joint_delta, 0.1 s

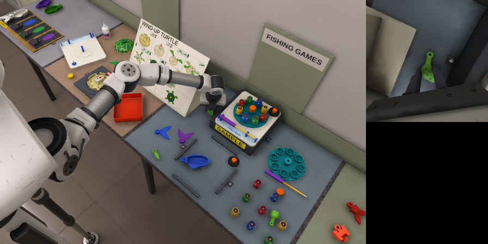R joints -26 92 114 64 91 68 -83, 910 -7 15, 16 16 -97, 68 -74 -1, 28. Torso joints 671. Base. Camera 245 -508 1036, 41 42 -81, 73 -68 1

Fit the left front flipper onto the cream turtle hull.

R492526487518487519502491 B500500500
